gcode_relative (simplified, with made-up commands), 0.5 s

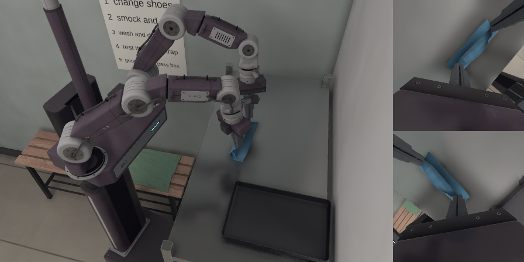R 503 100 66, 8 17 -98, 91 -41 0, 2. L 482 246 66, 11 -16 -98, -81 -59 0, 2. Camera 791 -624 946, -37 59 -72, 88 47 -6

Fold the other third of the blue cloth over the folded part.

T1 G91 G1 X4.5 Y-2.2 Z0.3 A-0.1 B-0.4 C-4.1 S4.5
T2 G91 G1 X5.7 Y3.0 Z0.8 A-0.1 B0.1 C4.0 S3.1
